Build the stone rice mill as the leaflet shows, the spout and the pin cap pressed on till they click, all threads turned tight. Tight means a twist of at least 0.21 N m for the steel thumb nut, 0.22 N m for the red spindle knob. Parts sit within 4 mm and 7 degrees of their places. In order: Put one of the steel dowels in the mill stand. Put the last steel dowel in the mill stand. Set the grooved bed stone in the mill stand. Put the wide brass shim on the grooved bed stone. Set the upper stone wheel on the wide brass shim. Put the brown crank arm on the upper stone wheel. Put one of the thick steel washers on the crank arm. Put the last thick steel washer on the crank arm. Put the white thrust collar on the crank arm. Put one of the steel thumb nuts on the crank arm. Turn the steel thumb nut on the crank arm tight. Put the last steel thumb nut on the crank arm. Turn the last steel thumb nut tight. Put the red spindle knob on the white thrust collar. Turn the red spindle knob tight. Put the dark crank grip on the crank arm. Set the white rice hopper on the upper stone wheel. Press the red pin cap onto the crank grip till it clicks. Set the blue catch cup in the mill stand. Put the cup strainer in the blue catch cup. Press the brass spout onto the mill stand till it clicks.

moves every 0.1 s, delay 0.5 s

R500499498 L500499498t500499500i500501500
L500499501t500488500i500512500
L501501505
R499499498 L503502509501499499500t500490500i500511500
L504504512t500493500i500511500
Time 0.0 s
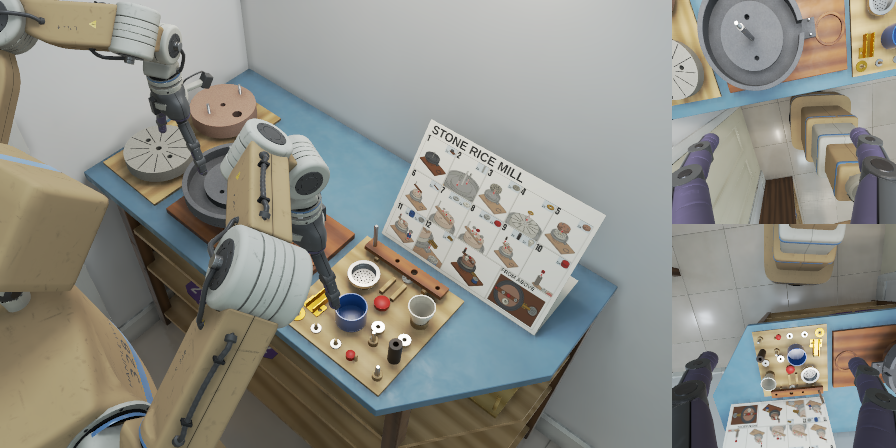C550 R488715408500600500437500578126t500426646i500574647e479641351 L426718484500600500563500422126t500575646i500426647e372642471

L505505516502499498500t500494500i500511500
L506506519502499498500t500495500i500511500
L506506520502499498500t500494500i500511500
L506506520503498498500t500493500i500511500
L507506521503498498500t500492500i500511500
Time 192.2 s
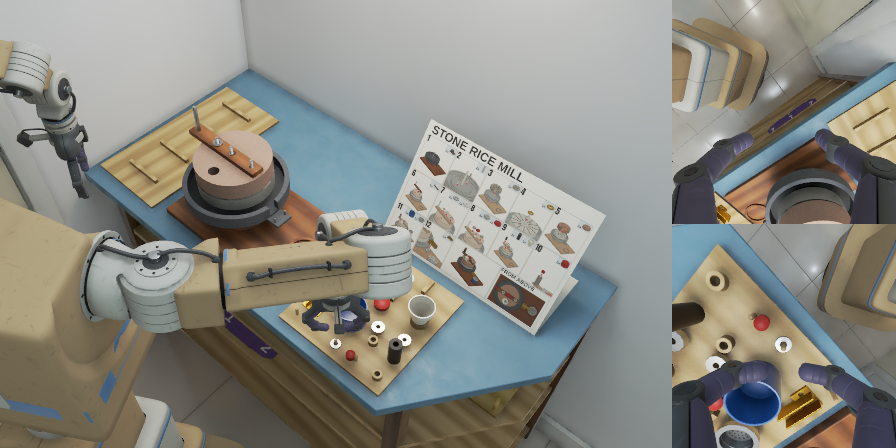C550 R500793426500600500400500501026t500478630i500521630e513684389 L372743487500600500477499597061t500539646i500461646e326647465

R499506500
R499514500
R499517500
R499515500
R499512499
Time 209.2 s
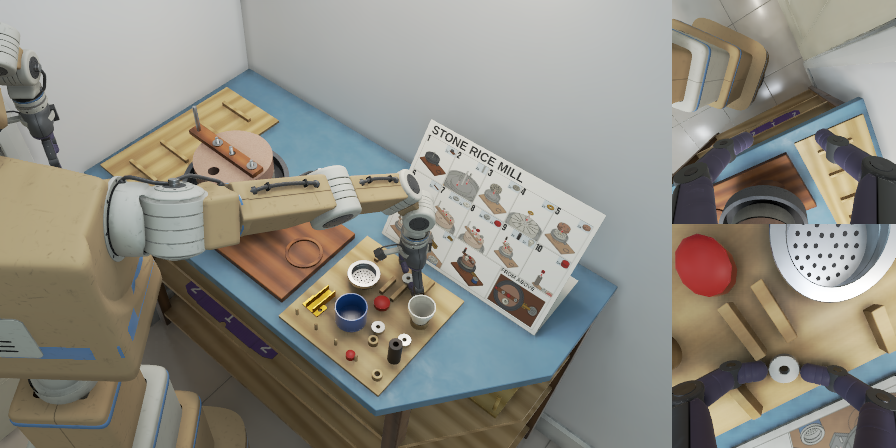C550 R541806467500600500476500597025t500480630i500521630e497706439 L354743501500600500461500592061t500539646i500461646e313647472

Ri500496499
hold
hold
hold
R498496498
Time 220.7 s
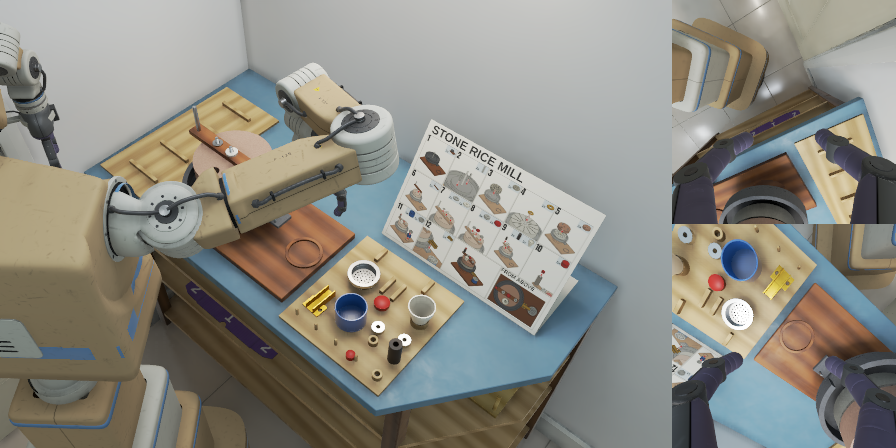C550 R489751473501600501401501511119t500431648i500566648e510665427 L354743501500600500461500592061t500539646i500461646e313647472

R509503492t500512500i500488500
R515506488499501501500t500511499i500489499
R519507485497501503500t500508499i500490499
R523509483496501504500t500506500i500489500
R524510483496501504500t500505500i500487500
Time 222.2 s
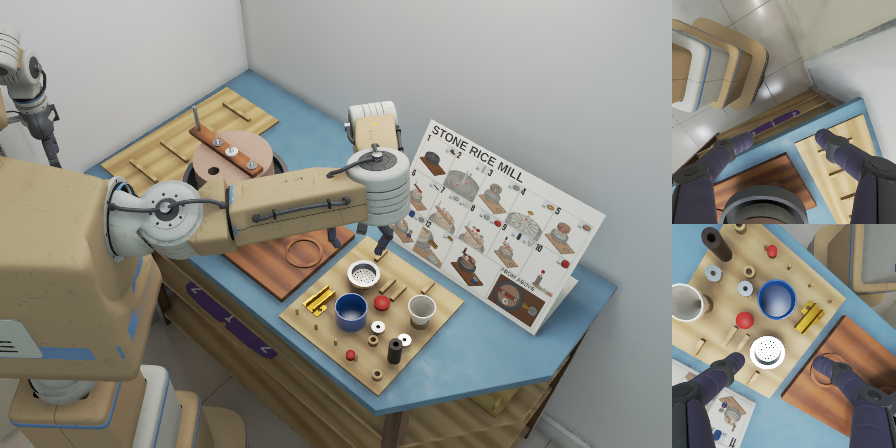C550 R512764456488599492402489515062t500455646i500533647e515674413 L354743501500600500461500592061t500539646i500461646e313647472

R516512476503501496500t500504500i500499500
R516513476502501496500t500506499i500493499e500502482
R515514476502501496500t500503500i500502501e500499484
R515515477502501496500
R515515477502501496500
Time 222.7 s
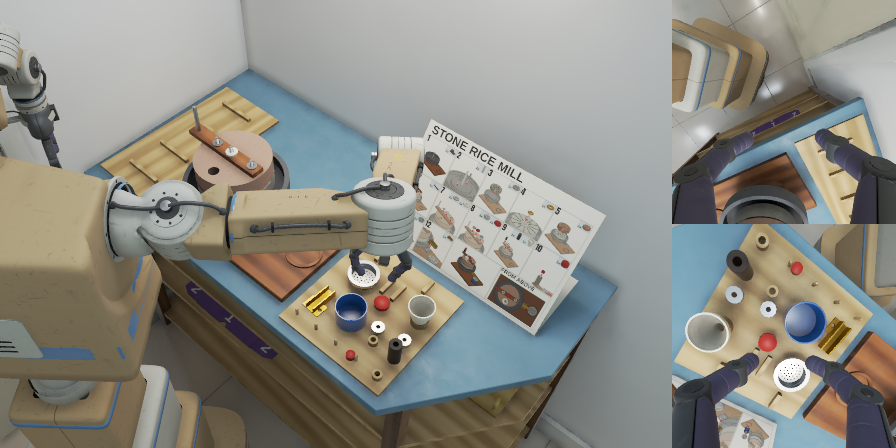C550 R524772443490599495402491517041t500468646i500526646e516679402 L354743501500600500461500592061t500539646i500461646e312647472

R514516478502501496500i500502500
R511516482501500496500
R508517485501500497500
R505516491501500498500e502497508
R502514494e502497513
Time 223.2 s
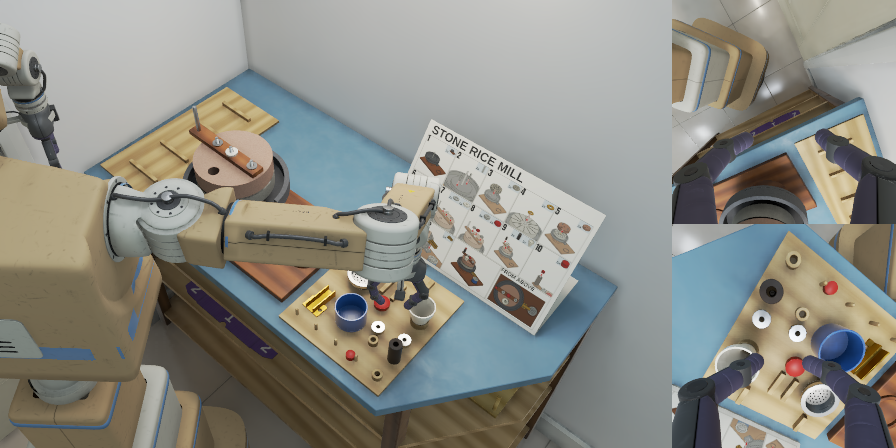C550 R532781431496600498402497518039t500472646i500527647e516680392 L354743501500600500461500592061t500539646i500461646e313647472

R499510497
R499506499
R499503499
hold
hold
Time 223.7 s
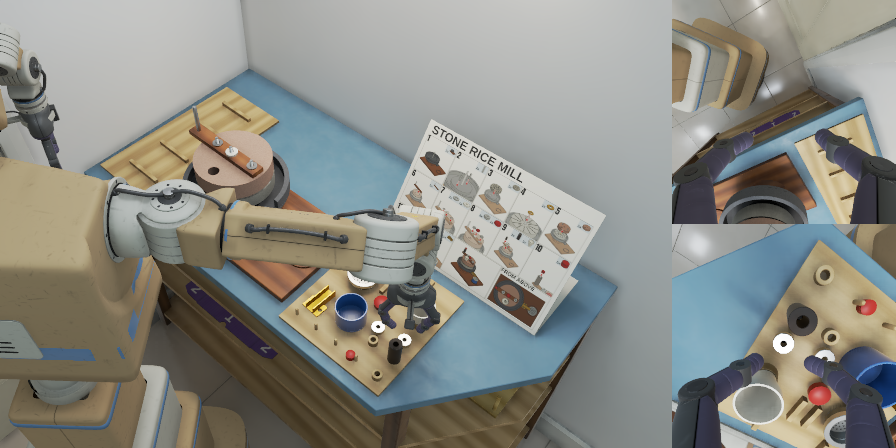C550 R536790426500600499402500518040t500472646i500528646e516680393 L354743501500600500461500592061t500539646i500461646e313647472

hold
hold
hold
R499498500
hold
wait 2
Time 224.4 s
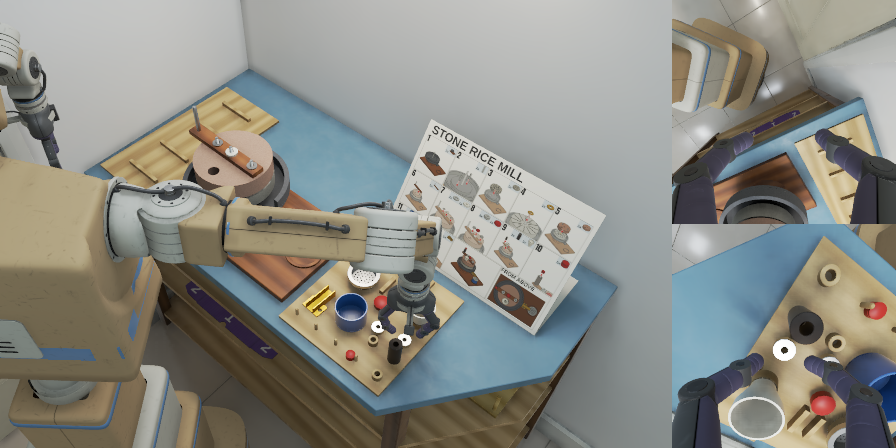C550 R536792426500600500402500518040t500472646i500528646e516680395 L354743501500600500461500592061t500539646i500461646e313647472

R498508499
R498517499
R498519499
R499515499
R499508499
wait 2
R499498499
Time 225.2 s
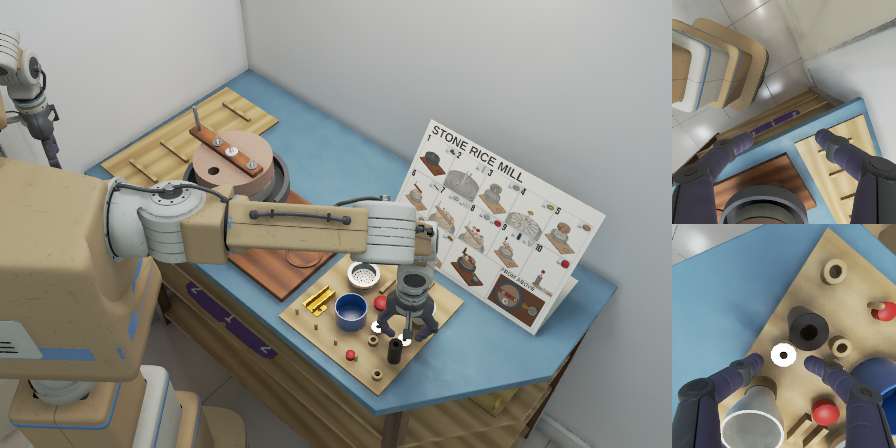C550 R536799427500600500402500518040t500472646i500528646e516681401 L354743501500600500461500592061t500539646i500461646e313647472

Rt500505500i500494500
Rt500511500i500488500
Rt500511500i500488500
Rt500500499i500499500
Rt500504498i500491496
Rt500511495i500482492
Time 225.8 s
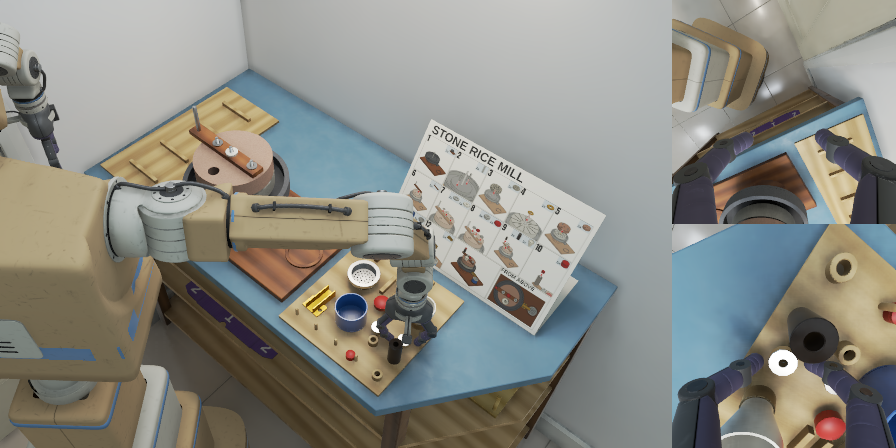C550 R536801427500600500402500518037t500473646i500527646e516682403 L354743501500600500461499592061t500539646i500461646e313647472

Rt500515494i500478490
Ri500480492
Rt500516495i500479492
hold
hold
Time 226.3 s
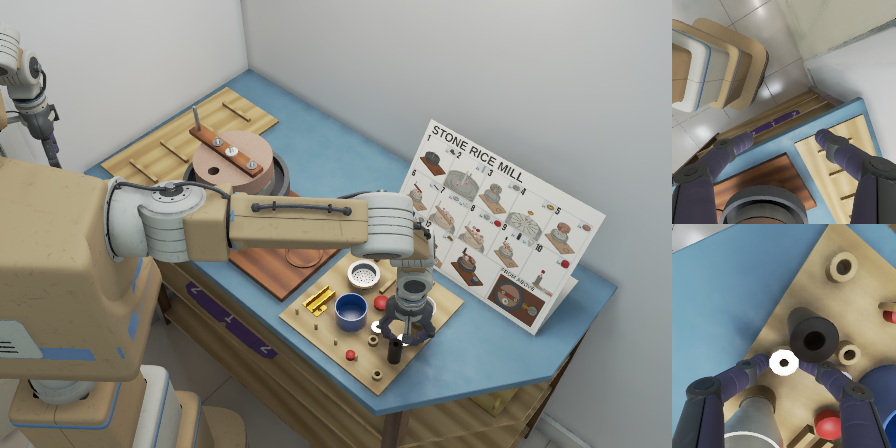C550 R536801427500600500402500518026t500478646i500520646e516682403 L354743501500600500461500592061t500539646i500461646e313647472

R498483499i500478491 L505499499501500499500t500495500i500505500
R498467501500498500500 L511500500502500497500
R496453505500494501500e500487473 L518501500503499495500t500495500i500505500
R494448510499491502500e500489481 L521501501504499493500t500493499i500510499
R490451520499488503500e501493496 L523502502505499491500t500499500i500501500
R486458530498485504500 L523502502505499490500
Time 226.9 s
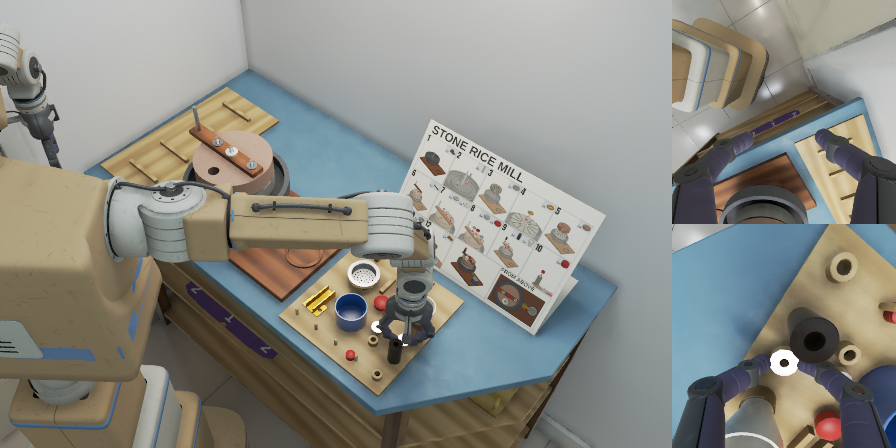C550 R536799427500600500402500518023t500480645i500520646e516682401 L355743501500600501461499592060t500538646i500462646e313647472

R481469538498482505500 L523501502506499490500i500497501
R479480541497481505500 L522502501506499490500
R477487543497481505500 L522502500506499490500
R476490542497482505500 L520501501505499490500
R475492541497482504500 L521501501505499490500
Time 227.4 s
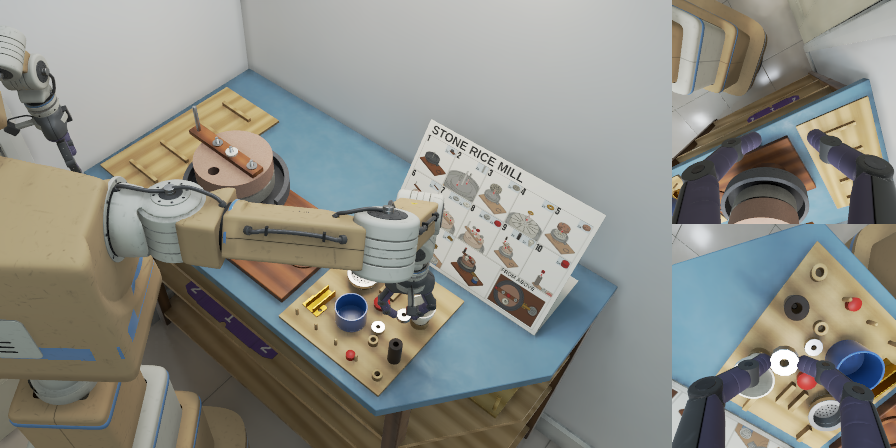C550 R533777433497600499400498504023t500480645i500520646e516677393 L365745502511599507459498591046t500532646i500469646e313650473

R473492541497481503500e487497553 L522502501505499489500
R472490540497481503500e483490555 L523503500505499489500
R472487539498481503500e479486552 L523502501505498490500
R470486537498481502500e474487549 L524502501506498490500
R468484536498481502500e472486548 L525502501506499490500
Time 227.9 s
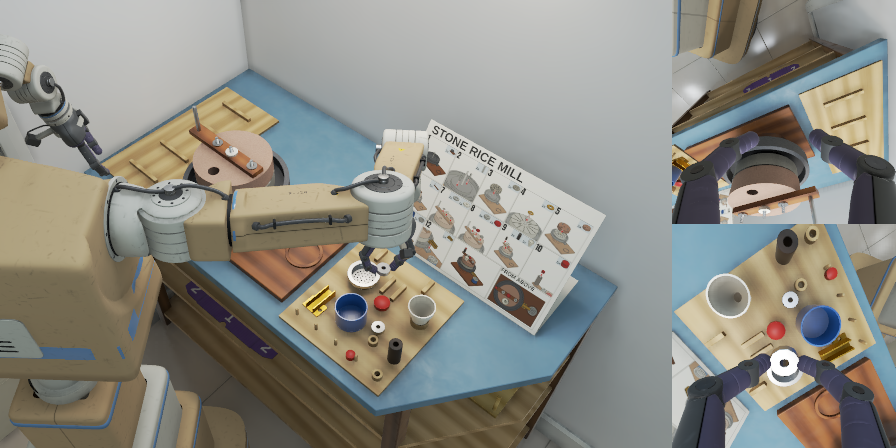C550 R521769457490599491406487468023t500480645i500520646e514679416 L379746504529594518457496590050t500533646i500467647e312654475

R465482536499481502500e467486545 L525502501505499490500
R463481535500481502500e464487541 L525502502505499490500
R461480533500482501500e463488537 L526502502505499490500
R458479533500482501500 L527503501505499489500
R458479531501482501500 L525502501505499489500
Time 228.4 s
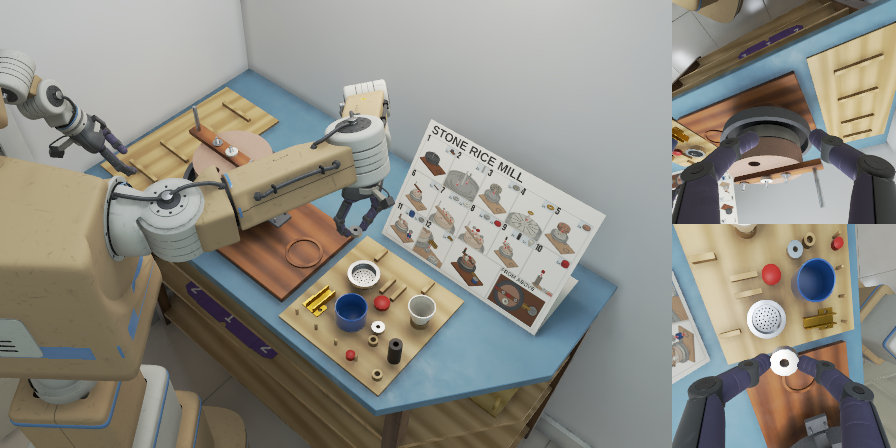C550 R507764476489598483421481441023t500480645i500520646e503672442 L391748505543586526454496589050t500533646i500467647e313661476

R456479530502482501500e457488527 L525502501505499489500e511517500
R456481528503483501500e457488523 L524502501505499490500e512518498
R455481527503483501500 L525502501505499490500e510523498
R453483527504483501500 L523503501505499489500e511523497
R452485526505484501500 L521503501505499489500e511522496
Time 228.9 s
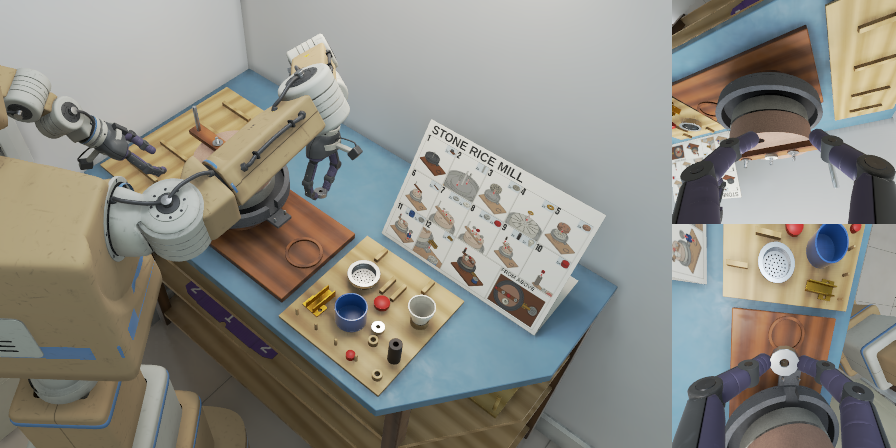C550 R485753497494598479449479417023t500480645i500520646e484665460 L408749508559573535451498587050t500533646i500467647e317670477

R451488526506484501500 L518503501505500490500e506526496
R452491524507484500500 L514504500505500491500e502530496
R451494524507483500500 L510504500504500492500e501527496
R452497523508484500500 L505504499503499494500
R459502519507485501500 L502508499502500496500
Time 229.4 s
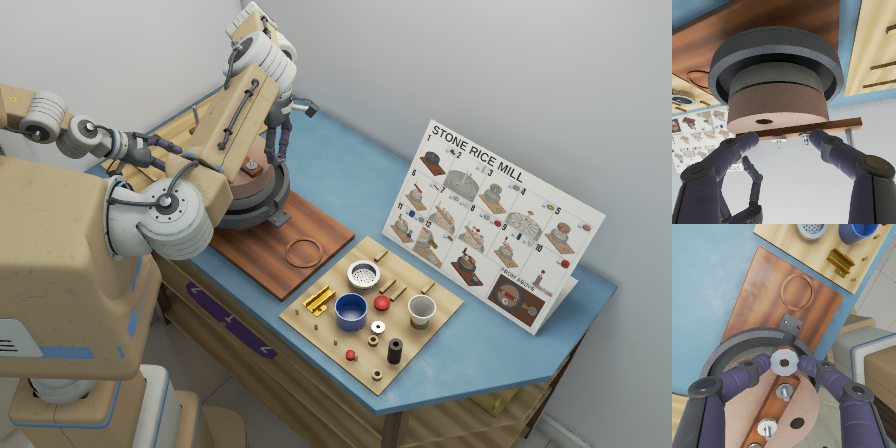C550 R462744512498599484478484404023t500480645i500520646e462660469 L421751509570558541449499586050t500533646i500467647e323680475

R468506514506486501500 L500511498e501517496
R482508507504490500500 L499509498e500516497
R492509502503494500500 L499507498e499513497
R498505499 L499503499e500508498
hold
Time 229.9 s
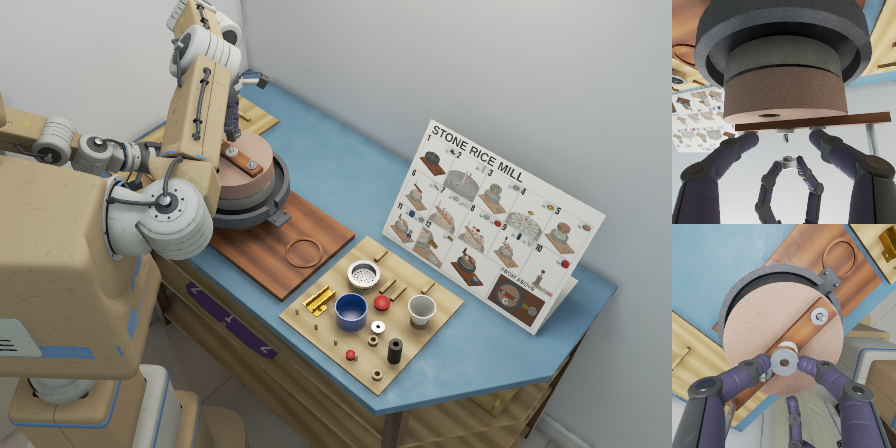C550 R439743525501600495504495400023t500480645i500520646e442662472 L426753510576548545449500586050t500533646i500467647e324691474

hold
hold
hold
hold
R501499495
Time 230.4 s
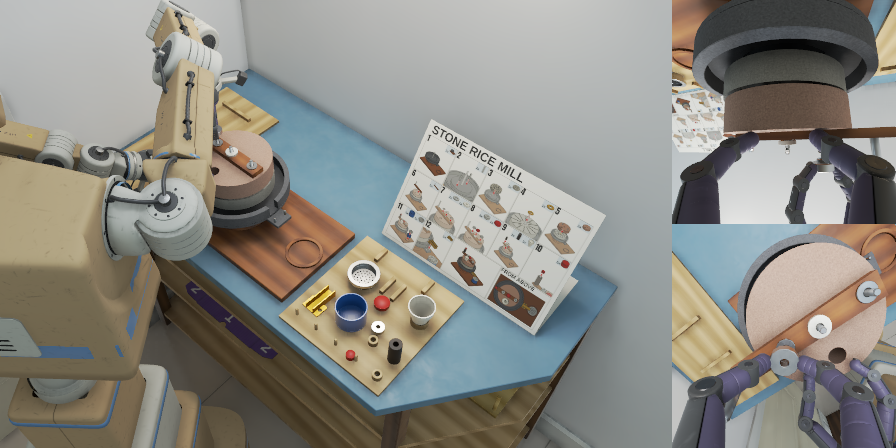C550 R433747529501600500517500401023t500480645i500520646e439665472 L426757510576546545449500586050t500533646i500467647e323696473

hold
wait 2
R499499497
R498501496500500499500
R498503496
R498504497500500499500 Lt500501501
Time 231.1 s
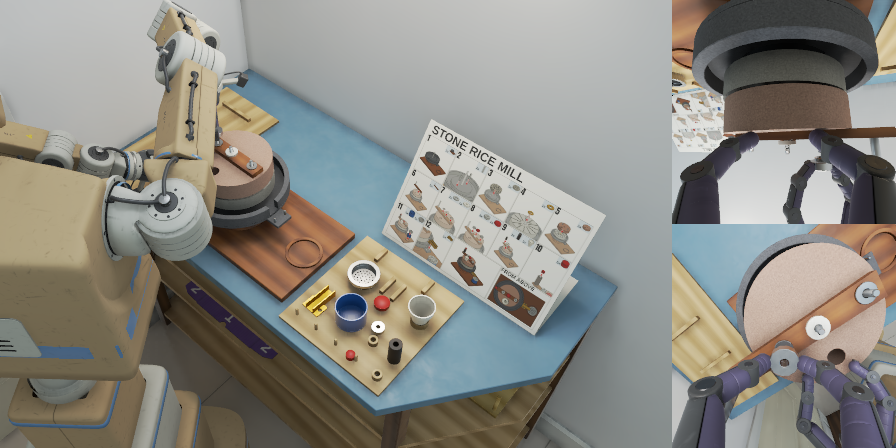C550 R433747528500600500517500401023t500480645i500520646e441664472 L426757510577546545449500586050t500533646i500467647e323696473

R499504497
R500504497
R500504497 Lt500501500
R500504497
R500504497
hold
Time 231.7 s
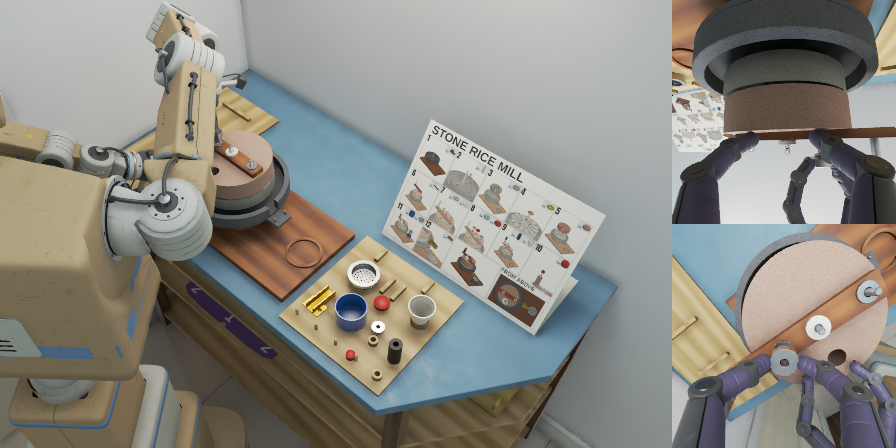C550 R433749528502600500517500401023t500480645i500520646e440665473 L426757510577546545449500586050t500533646i500467647e323696473

R500498497 L499498499500500500500t500502500
Rt500516494i500479492
hold
hold
hold
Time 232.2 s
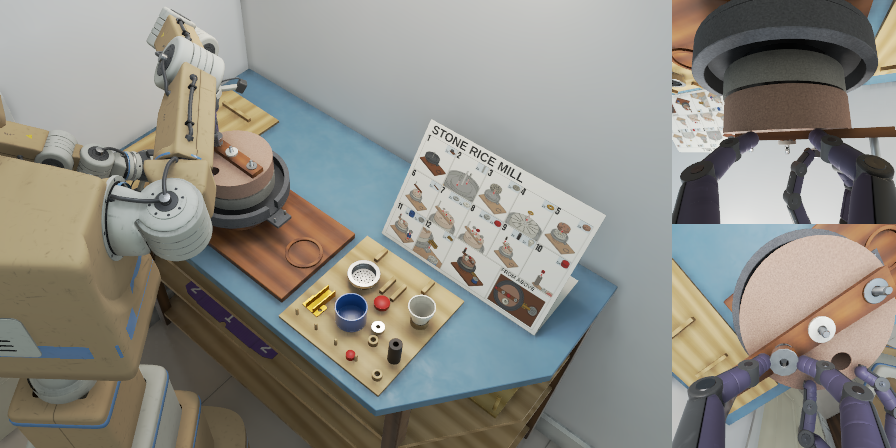C550 R433751528502600500517500401023t500480645i500519646e440667473 L426757510577546545449500586050t500533646i500467647e323696473

hold
R500499496500523500500 L500500498t500499500
R500499496501546500500t500521491i500471487
R499499496501556500500t500522490i500469486 L499500498
R499499496501556500500t500523490i500468485e490511500
R499499496501557500500e496504500
R500499495501557500500e499503500
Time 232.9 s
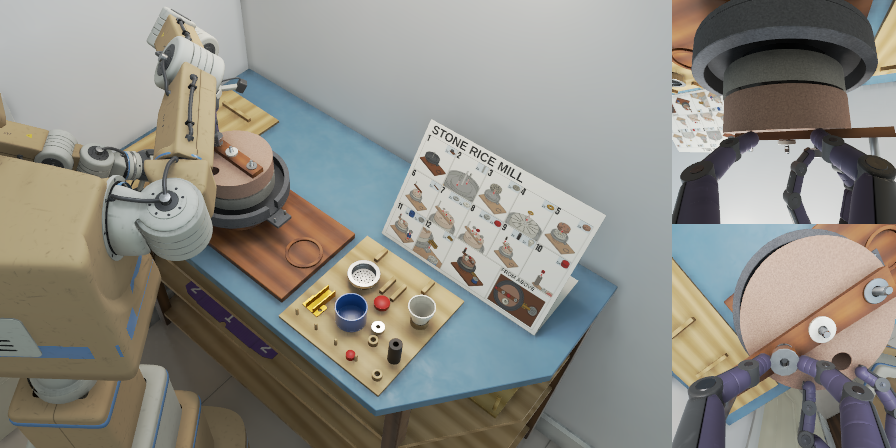C550 R433751528502600500495500400023t500480645i500520646e439668473 L426757510576546545449500586051t500535646i500467647e323696473

R499499495501557500500e498503500 Lt500499500
R499499495501558499500e498501500 L499500499
R499499496501558499500e497501500 Li500500499
R499499496501558500500e498502500 Lt500499499
R499498496501558500500e497502500
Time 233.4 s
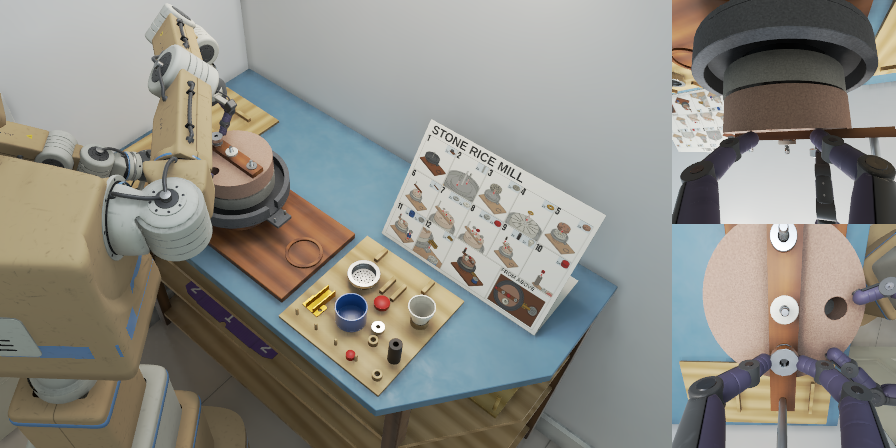C550 R433751528501600500418501443022t500480645i500519646e436671473 L426757510576546545449500586051t500534646i500467647e323696473

R499498496501557500500e498501499
R499499496501557500500e499502500 Lt500499500i500502500
R499499496502556500500e499504500 Lt500494499i500509499
R498498496502557500500e499503500 Lt500489498i500516497
R498499496501557500500t500518493i500476490e498502500 Lt500488498i500518496
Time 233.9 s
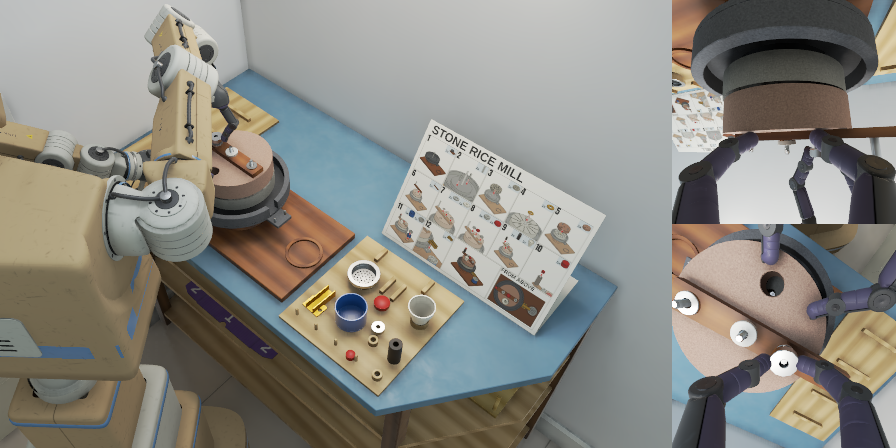C550 R433751528502600499415502552022t500480645i500519646e436671473 L426757510577546545449500586051t500534645i500466646e323696473

R499499496501557500500t500506498i500491498e495505500 Lt500495500i500508499
R499499497501549500500t500499500i500501500e491509501 Lt500509502i500487503
R499499497500513500500t500497500i500503500 Lt500513503
R499499496500472500500t500496500i500503500 Lt500514502
R500498496500450500500 Lt500510501i500494501
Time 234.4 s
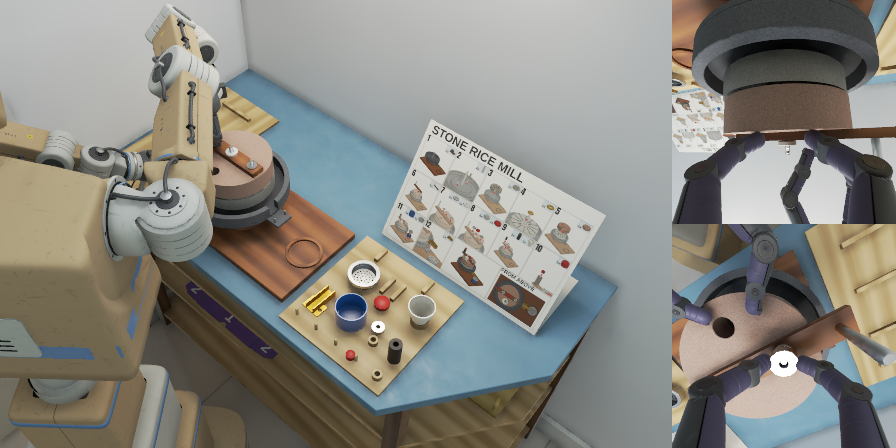C550 R433751528502600500501500600022t500480645i500519646e436671473 L426758510576546545449500586025t500523644i500482643e323696473

R501498496499445500500t500499500 Li500496501
R501498497499445500500i500501500
R499499497499446500500t500499500i500502500e501496500 Li500496500
R499499497499446500500i500502500e498502501 Lt500501500
R500498498499446500500e496504501
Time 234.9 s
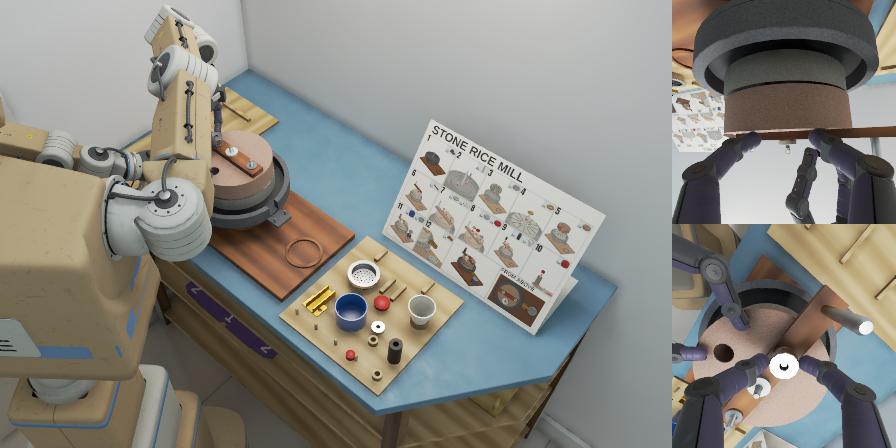C550 R432751528502600500492500600030t500476646i500523646e438669473 L426757510577546545449500586050t500535646i500469646e323696473

R500498498499445500500t500499500i500501500e496504501 Lt500499500
R500499497499445500500e497503500 Li500498501
R499499497499446500500e498503501 Lt500498500
R500498497499447500500e498503501 Lt500498500
R500498497499445500500e497504501 Lt500497500
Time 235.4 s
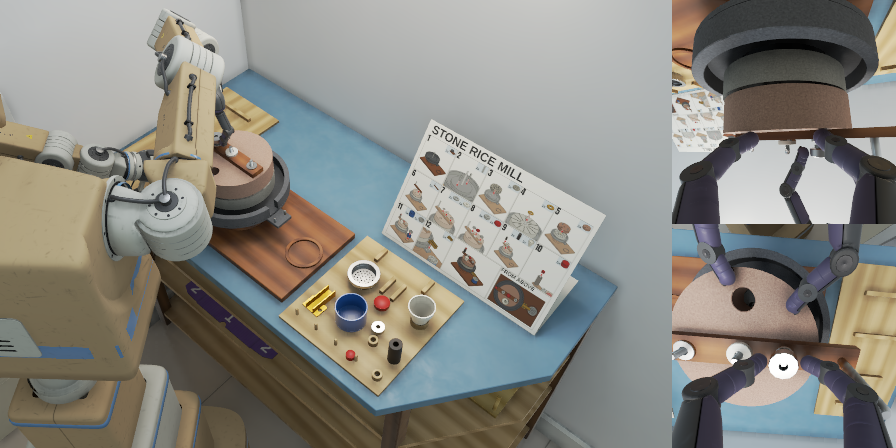C550 R433751528502600499412502548033t500475646i500525646e440666473 L426757510577546545449500586054t500537646i500466646e323696473

R500498497499446501500e497505501 Li500499500
R500499497499446500500e497504501 Lt500497500
R500499497499445500500e497503501 Lt500497500i500501500
R499499497499445500500e497502501
R499498497499445500500e497503501 Lt500497500
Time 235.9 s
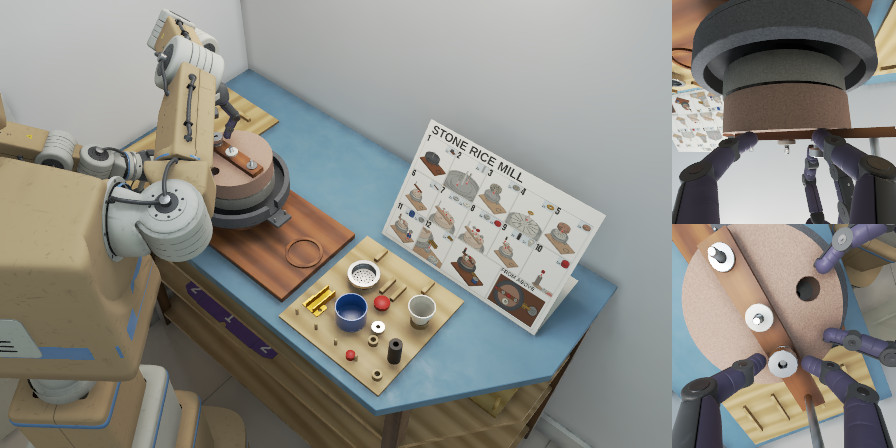C550 R433751528502600500412502452034t500474646i500525646e440666473 L426757510577546545449500586054t500536646i500465647e323696473

R500498497500446500500e498505500
R500499497499446500500 Li500501500
R500499497499445500500e497501499
R500499497499446500500e497503500 Lt500498499i500502500
R500498497499445501500e498505501
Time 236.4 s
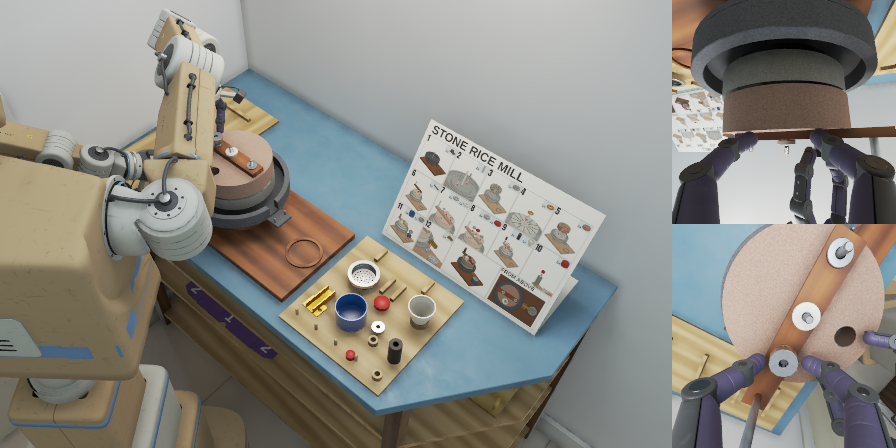C550 R433751528502600499501499400034t500474646i500525646e440666473 L426757510577546545449500586052t500534646i500466647e323696473

R500498497499445500500e497503500
R499499497499445500500e497503501 Lt500501500i500502500
R499499497499446500500t500505500i500495500e498502501
R499498497499446500500t500509500
R500498498499449500500t500504500i500495500
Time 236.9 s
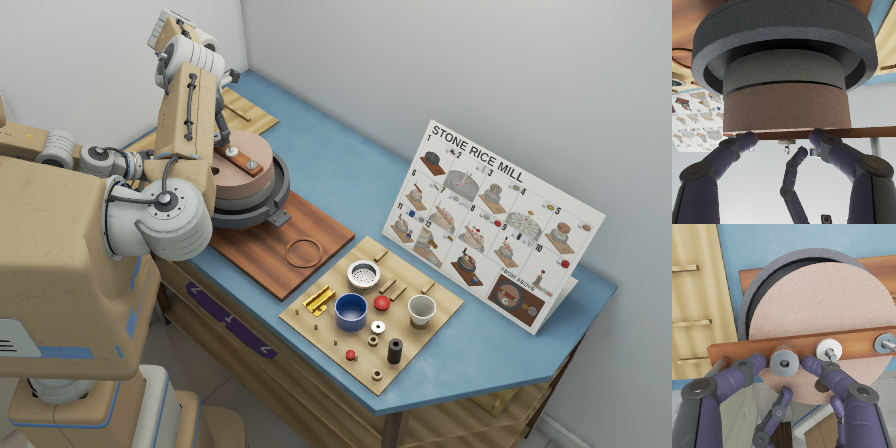C550 R433751528502600500585498447034t500474646i500525646e440666473 L426757510577546545449500586049t500532646i500466647e323696473

R500498497500467500500t500499500i500498499
Rt500507497i500486495
R500499498500498501500t500517493i500474489 Lt500501500
hold
R499498498t500509497i500486495
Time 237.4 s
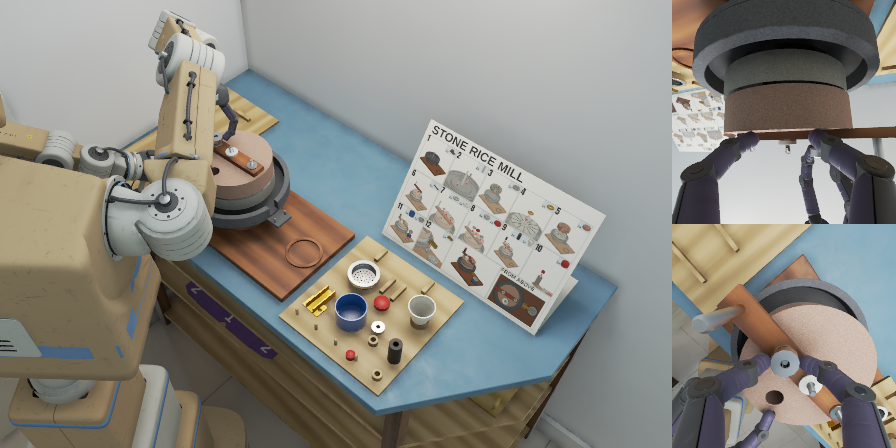C550 R433751528502600500593498536026t500479646i500522647e440664472 L426757510577546545449500586049t500533646i500467647e323696473

Rt500508497i500487495 Lt500501501
hold
R498498498
Lt500502500i500501499
R498498498t500509497i500485495
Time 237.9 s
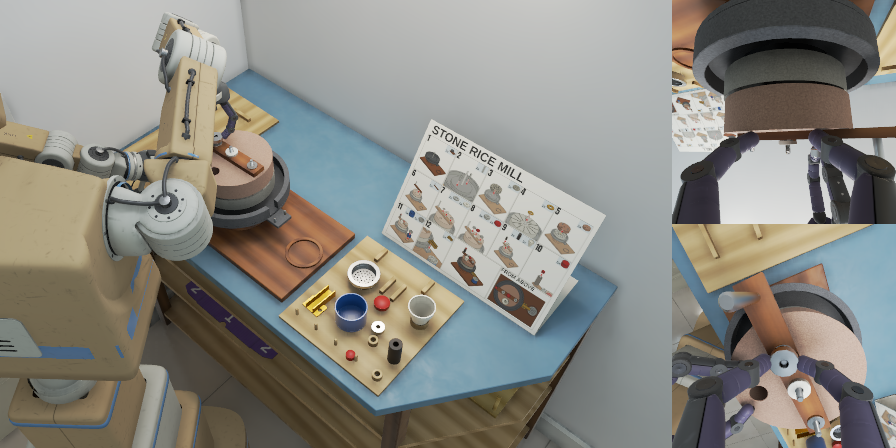C550 R433751528501600500591499541023t500480645i500520646e441663472 L426757510577546545449500586049t500533646i500467647e323696473

Rt500512496i500481493
Rt500514495i500478491
Rt500516494i500474489
R498498498500512500500t500519491i500470485
R498498499501534499500t500520491i500468484 Li500500501
R498498499501551499500
R499497498501556500500e489519502
R499497498502558500500
R499498498502559500500
R498498497501558500500e490511500
R499497497501557500500e494505500 Li500499500
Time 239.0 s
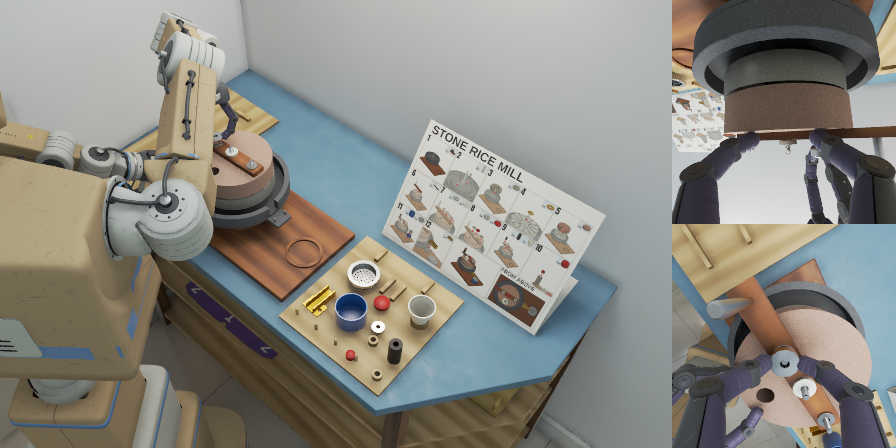C550 R433751528502600500599498511021t500482645i500520646e439666473 L426757510577546545449500586049t500534646i500468646e323696473

R499497497501558499500e496501500
R499497497501558499500e497500500
R499497496501558500500e498502500
R499497497502558500500e500501500
R499497496501558500500e500500499 Li500499500
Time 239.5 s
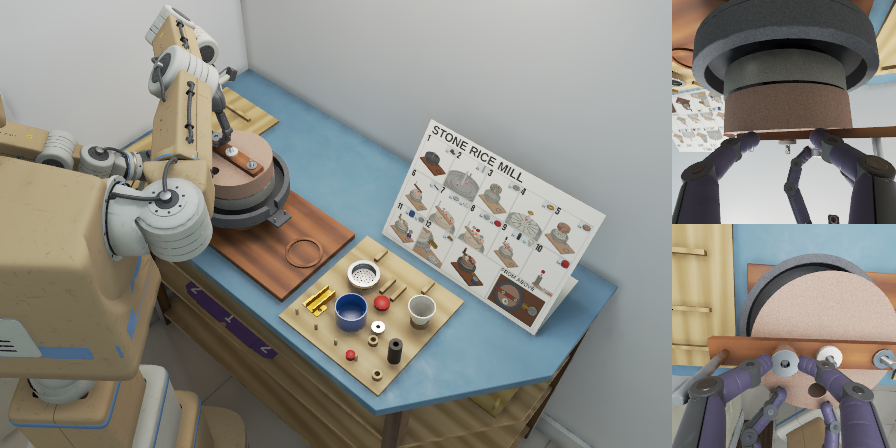C550 R432751528501600500561499421021t500482645i500520646e436672473 L426757510577546545449500586050t500534646i500468647e323696473

R499497496501557500500e499501500
R498497496501556499500e495503500
R498497496501556499500e496502500 Lt500501501
R498497496501557500500e498501500
R499497496502557500500e500501500
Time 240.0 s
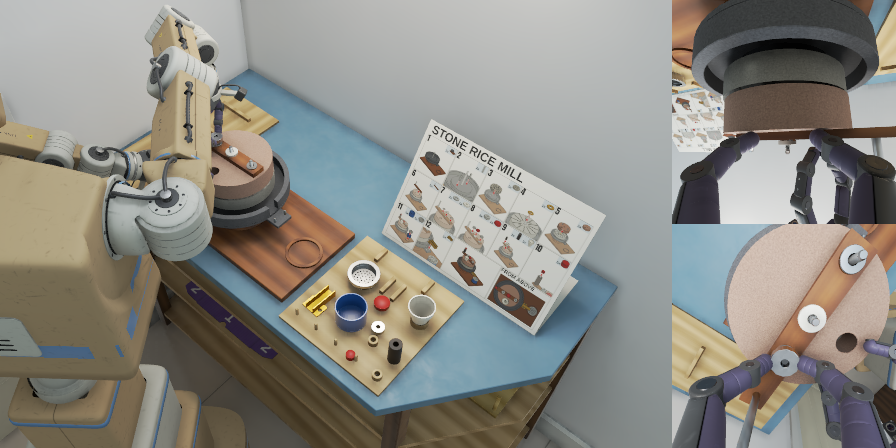C550 R433751528502600500462500408021t500481645i500519646e436671473 L426757510577546545449500586050t500534646i500467646e323696473

R499497496502557500500e499502500 Li500499501
R499497496501557500500i500471485e498502500
R498497496501557500500e499500500
R498497496501557500500e499500500
R499497497501556500500e498501500 Lt500500499
